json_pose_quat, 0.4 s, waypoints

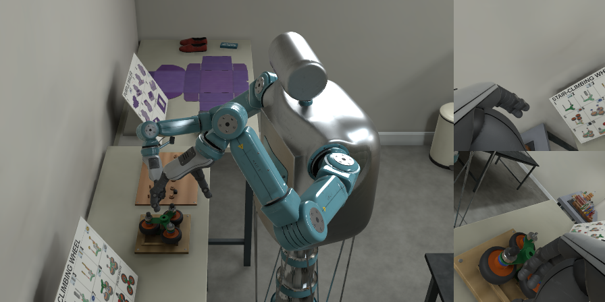R 417 -301 108, 0 0 -100, 7 100 0, 24, tips 15 27 124, 24 66 126, 6 66 125. L 464 328 592, 0 0 -100, -100 0 0, 96, tips 15 12 123, 21 -106 124, 4 -106 125. Base. Camera 668 1327 1437, -24 -78 -58, -96 29 0
{"right": {"position": [0.417, -0.301, 0.108], "rotation": [0.001, -0.037, -0.999, -0.002], "gripper": 0.024, "thumb": [0.015, 0.027, 0.124], "index": [0.024, 0.066, 0.126], "middle": [0.006, 0.066, 0.125]}, "left": {"position": [0.464, 0.328, 0.592], "rotation": [0.000, 0.707, -0.707, 0.000], "gripper": 0.096, "thumb": [0.015, 0.012, 0.123], "index": [0.021, -0.106, 0.124], "middle": [0.004, -0.106, 0.125]}, "base": [0.000, 0.000, 0.000]}

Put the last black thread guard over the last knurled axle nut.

{"right": {"position": [0.378, -0.356, 0.087], "rotation": [0.000, 0.187, -0.982, 0.001], "gripper": 0.023, "thumb": [0.015, 0.028, 0.124], "index": [0.024, 0.065, 0.125], "middle": [0.007, 0.065, 0.125]}}
